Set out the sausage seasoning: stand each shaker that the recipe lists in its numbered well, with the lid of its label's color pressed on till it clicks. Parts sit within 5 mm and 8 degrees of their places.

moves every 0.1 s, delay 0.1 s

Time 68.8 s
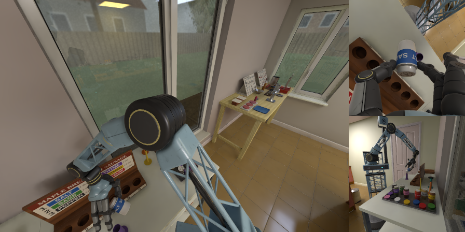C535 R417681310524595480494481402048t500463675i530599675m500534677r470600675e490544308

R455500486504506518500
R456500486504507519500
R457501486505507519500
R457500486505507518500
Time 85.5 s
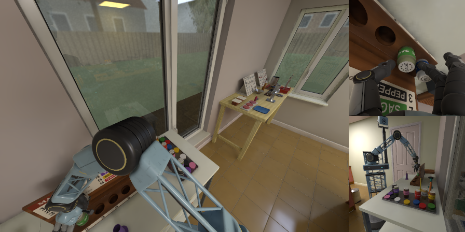C535 R371702305475597502482498402058t500458675i530607670m500539678r470609669e474554303

R547485517500505500500i500513490r500512491
R552495520499506500500i500511492r500509492
R553499521499506500500
R552500522500506499500i500504497r500503497e527481501
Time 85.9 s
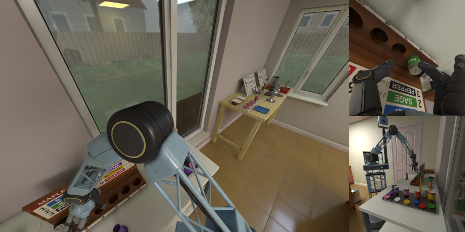C535 R390697312475597504475497403059t500457675i530622659m500540678r470621660e487543304

R551499523500506499500e525483500
R551500524500507499500r500505496
R551500525500507499500r500505496
R551500525500506499500
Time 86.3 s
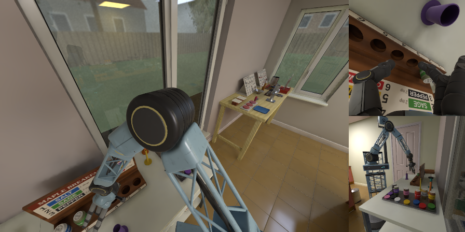C535 R412697322475597506466497406059t500457675i530624657m500540678r470622659e498536304

R550499525499506499500
R551500526499506499500
R551500527500507500500
R550500526500506500500
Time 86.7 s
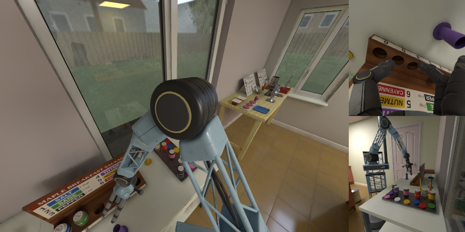C535 R433697332476597508458497409059t500457675i530624658m500540678r470623658e510532308

R549499526500506500500
R549500527500507499500
R550500527500507499500
R549500526500506499500
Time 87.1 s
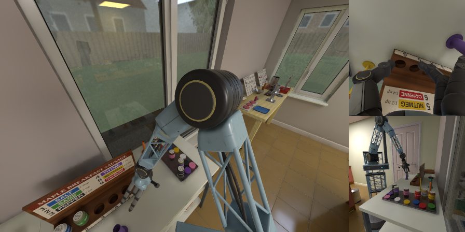C535 R451697342477597510450497413059t500457675i530624658m500540678r470623658e520530311

R549500527500506500500
R550500527500506500500
R549500527500507500500
R549500527500507499500
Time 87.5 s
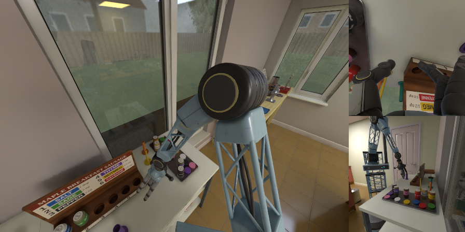C535 R474697355478597512442497419059t500457675i530624658m500540678r470623658e538528316

R549500527500506499500
R549501527500506500500
R550502527500507500500
R548504526500507500500
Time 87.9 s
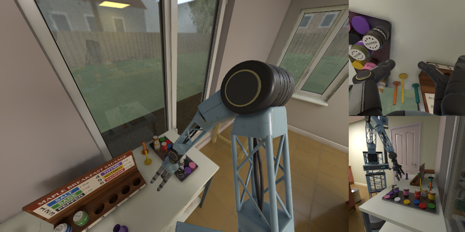C535 R495697366479597514435497425059t500457675i530624658m500540678r470623658e553529319

R543508524500506500500
R533511518500504499500
R520513512500502499500
R509510506
